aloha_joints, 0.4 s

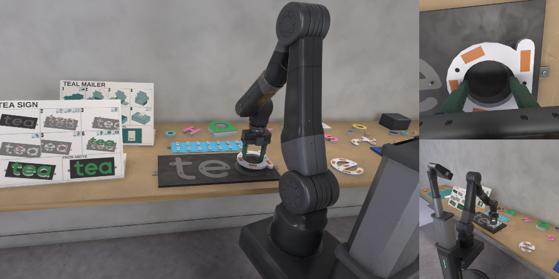R joints 4 28 109 -1 43 13, 421 -90 54, 0 -1 -100, -28 -96 1, 67. Torso joints 439. Base. Camera -321 523 586, 79 -43 -44, -45 -89 6
[0.066, 0.482, 1.904, -0.009, 0.757, 0.224, 0.61, 0.439, 0.000, 0.000, 0.000]

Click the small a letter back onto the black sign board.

[0.043, 0.517, 1.932, -0.008, 0.694, 0.246, 0.78, 0.439, 0.000, 0.000, 0.000]
